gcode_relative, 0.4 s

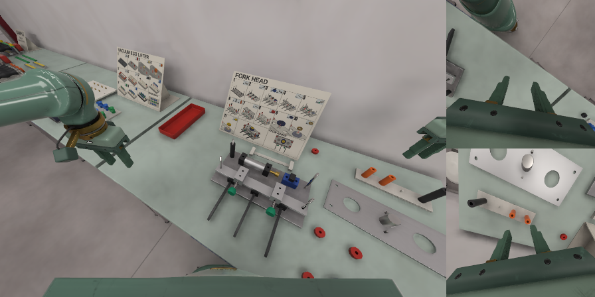R 429 -609 189, 0 1 -100, 0 100 1, 40. L 388 300 204, -1 0 -100, 15 99 0, 46. Base. Head 0 49. Camera 133 0 553, 66 0 -75, 0 -100 0

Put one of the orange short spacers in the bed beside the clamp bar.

T1 G91 G1 X-5.8 Y-23.8 Z-71.4
